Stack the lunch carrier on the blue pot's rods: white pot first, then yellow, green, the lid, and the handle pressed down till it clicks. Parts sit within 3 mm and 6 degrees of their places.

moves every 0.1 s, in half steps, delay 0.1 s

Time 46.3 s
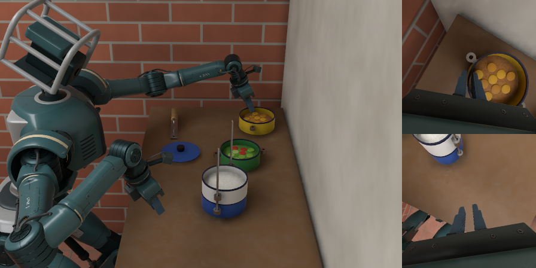C530 R469720526531593521557500418018e409689455 L546742712537593510527499404007e454707697

hold
L500498500
L500484500
L498466498
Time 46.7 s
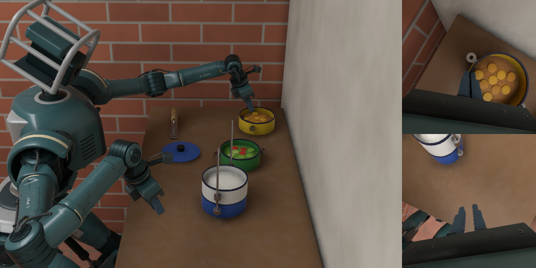C530 R469720526531593521557500418018e409689455 L547742712537593510528499404002e454707697

L497434492
L494408481
L489400460
L483404441
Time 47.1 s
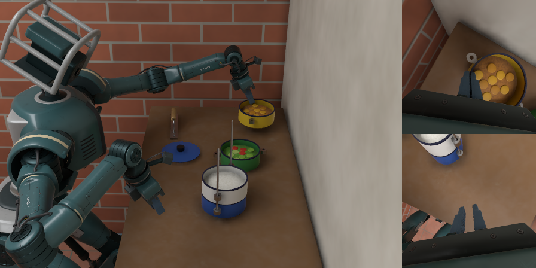C530 R469720526531593521557500418018e409689455 L546727709536593510527500404002e456700697

L479418425
L477426414498498498500
L475434408
L475434408
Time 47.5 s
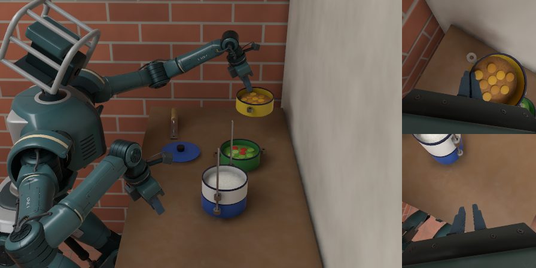C530 R469720526531593521557500418018e409689455 L542712696537592510527500404002e457697696

L476432406e517472480
Re500502500 L474432406e514454484
L473434408e510440485
L473434408e508430483
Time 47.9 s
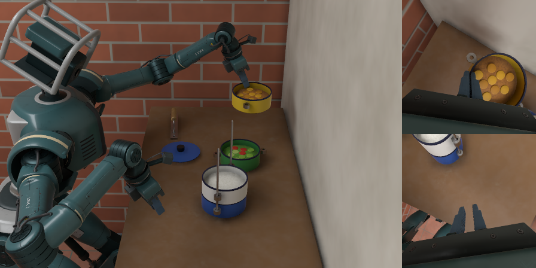C530 R469721526531593521557500418018e409689455 L537699677537592511528500404002e460691693

L473434408e509428475
L473434408e506424470
Re496494499 L474436406e505422464
L474438406e501420460
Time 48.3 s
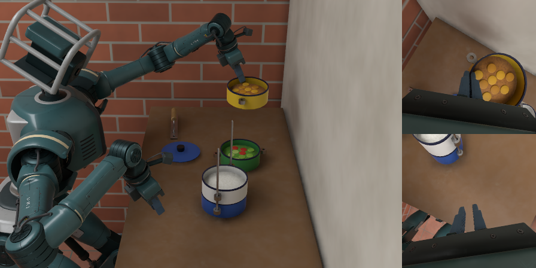C530 R469721526531593521557500418018e409689455 L531685658536593510528500404002e462676688

L474444406500498498500e498424455
L472450402e494422449
L471458398e491426444
L471466398e487430440
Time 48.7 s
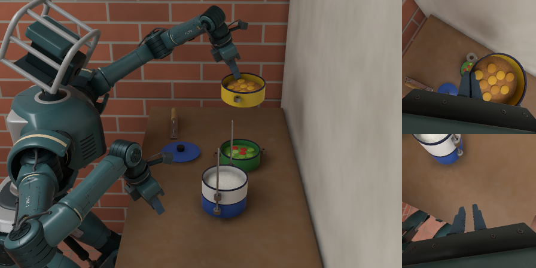C530 R469721526531593521557500417018e409688455 L526674637537592511528501404002e461660678

L471478396e486438436
L471490392e494456433
L469502391e505478432
L469512393e509490433
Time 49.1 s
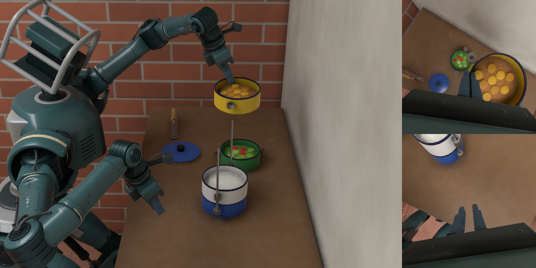C530 R469720526531593521557500418018e409688455 L519669615536592511528501404002e459647664

L471522398
L474528406
L482526433
L489516458
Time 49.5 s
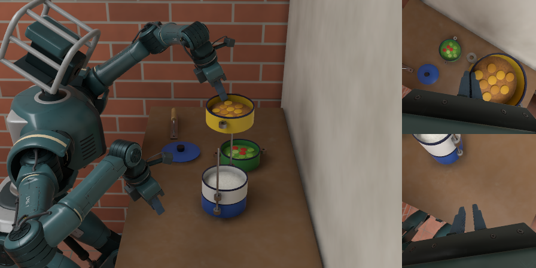C530 R469721525531593521557500417018e409688455 L513673594536592512528501404002e461646650

L496506481
L497502494
L498500498
L500500500498500498500
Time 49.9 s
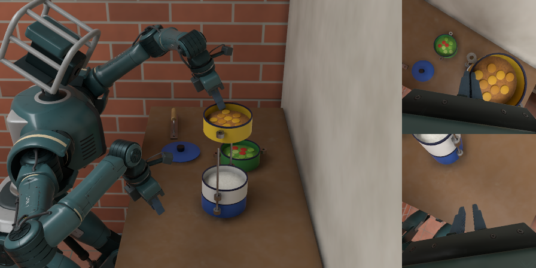C530 R469721526531593521557500418018e409688455 L512675588536593511528501404002e462647646

L500498500
L500498500498500500500
hold
hold
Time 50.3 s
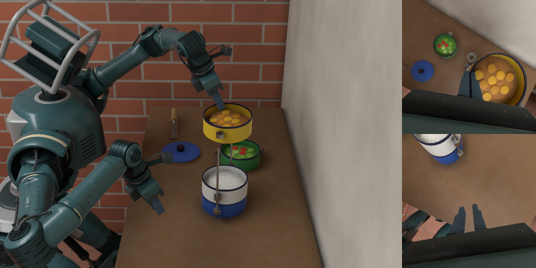C530 R469721526531593521557500418018e409688455 L512676588537592511528500404002e462647647

hold
L496506501494500499500
L492516503490500501500
L494536503
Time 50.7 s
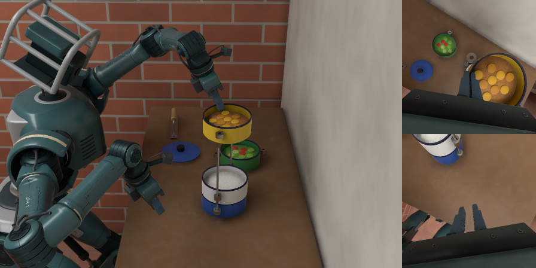C530 R469721525531593521557500418018e409688455 L511677588536593509528498404002e462647647

L496550499496500501500
L498548498
L498538500
L500530500
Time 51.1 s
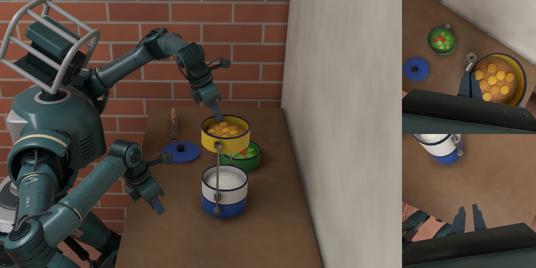C530 R469721526531593521557500418018e409688455 L511686588535593507529496404002e464651652

L500536500498500500500
L500554500
L498574500
L498586500498502500500
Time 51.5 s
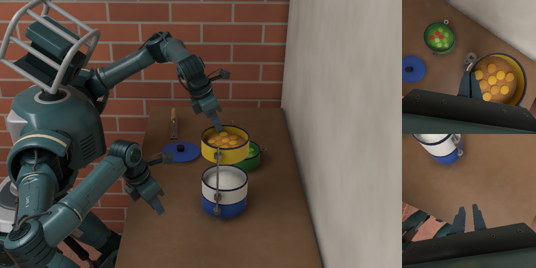C530 R469720526531593521557500418018e409688455 L511699588536593507529496404002e467656654

L498584500
L500568500
L498550500
L498530500
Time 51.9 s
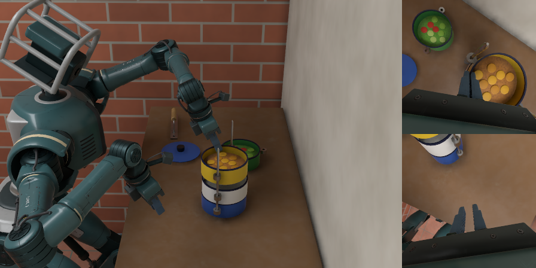C530 R469721526531593521557500418018e409688455 L511713588536593507529496404002e470663656

L498520500
L500510498
hold
hold
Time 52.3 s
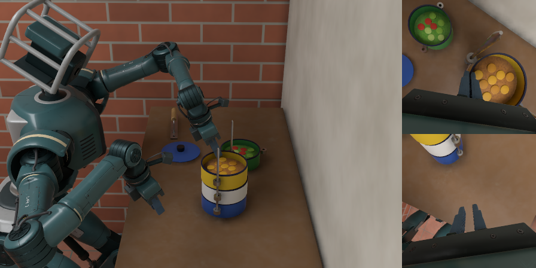C530 R469720526531593521557500418018e409688455 L511716588536593507529496404002e470664656

L500502500500500500516
hold
L500502500
hold
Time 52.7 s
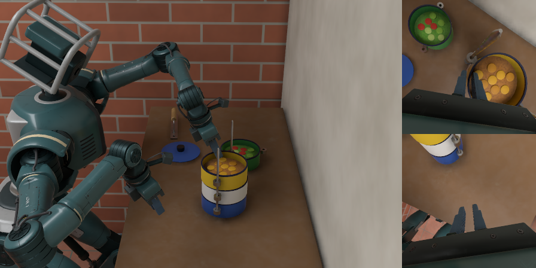C530 R469721526531593521557500418018e409688455 L511716588536593507529496404018e470664656

hold
hold
L500474500
L499450504500502500500
L491432521500512500500
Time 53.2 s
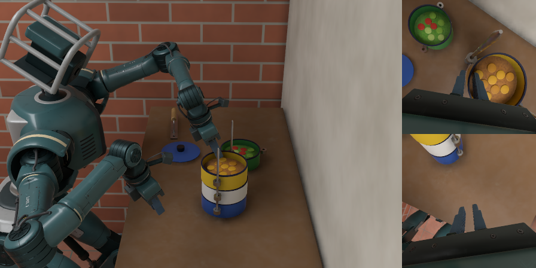C530 R469721526531593521557500418018e409688455 L511713588536593507529496404018e469662656

L484434544502522500522
L486456565502530502500
L493486572502536502500
L507510571502540502500e475520586
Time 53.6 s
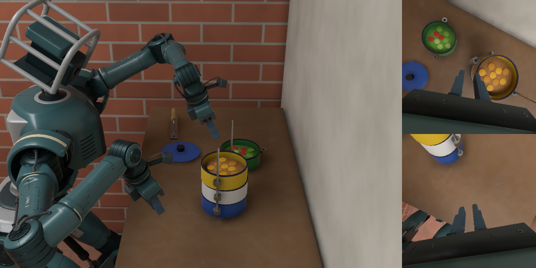C530 R469720526531593521557500418018e409688455 L508702596537593502515496401027e466659666

L521520569502540500500
L536526567502540500500
L544534564502540500500
L553540561502540500500
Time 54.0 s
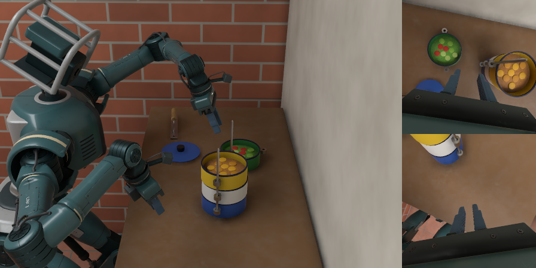C530 R469720526531593521557500418018e409688455 L512706611536593492486497401040e462665682

L559546560502542500500
L565548559502542500500
L567550561502540500500
L565552559502540500500
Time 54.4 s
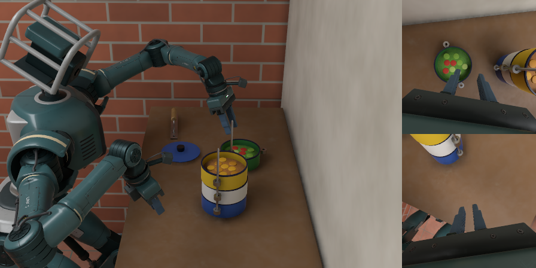C530 R469720526531593521557500418018e409688455 L524715624532593482458497409040e460675690

L563556560504540501500
L559560558502540500500
L554558555502536500500
L537546541502526498500
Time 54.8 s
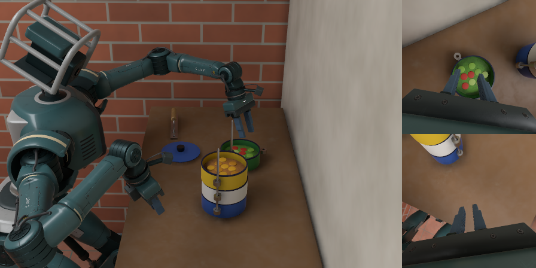C530 R469720526531593521557500417018e409688455 L539728638525593474431498427040e462685690

L519530523502516498500
L507516511
L503506504500502500500
hold
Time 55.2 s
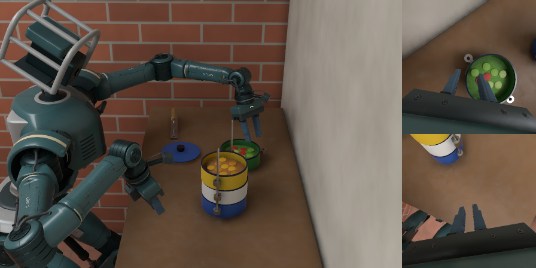C530 R469720526531593521557500418018e409688455 L543734643523593472424499434040e463687689

L500500500
hold
hold
L502514500
L504526501500500498460
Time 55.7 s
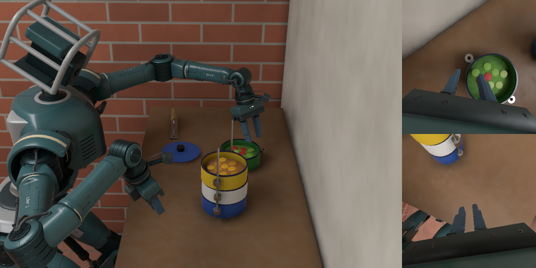C530 R469720526531593521557500418018e409688455 L543734643523593472424499435040e463687689

L504534501
L502528500
L500520498
hold
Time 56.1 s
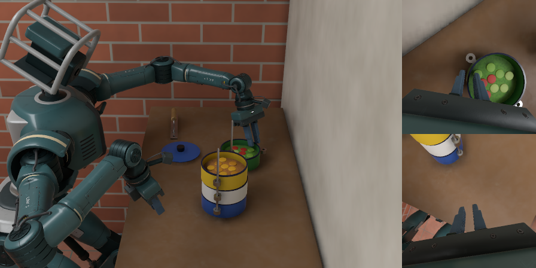C530 R469720526531593521557500418018e409688455 L544740643524593472424500435016e463690689

hold
hold
L500484500
L500466500500498500500
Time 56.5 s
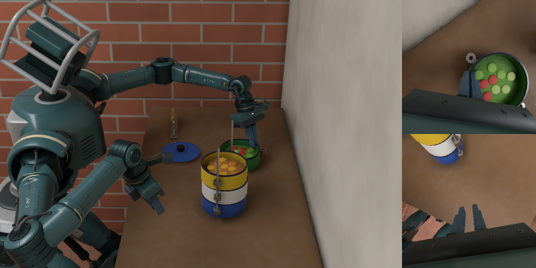C530 R469720526531593521557500418018e409688455 L544741643523593472424499435002e463690689

L500434500500494500500
L498408498500492500500
L497388494498490500500
L495386491498488500500e500442488
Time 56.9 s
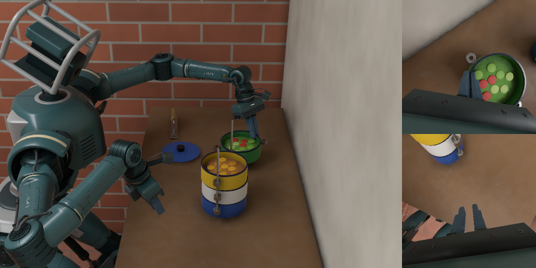C530 R469720526531593521557500417018e409688455 L544726643525593474427500432002e463683688

L494386487500488500500
L490386483500486500500
L487388478500484500500
L485388476500484500500
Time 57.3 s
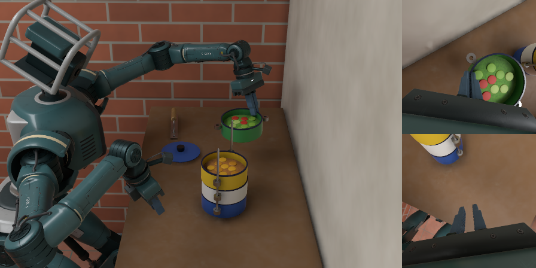C530 R469721526531593521557500418018e409688455 L542706640527593475433500426002e463674685

L483388472500482500500
L482390467498480500500
L475402457498474500500
L467414445500468500500
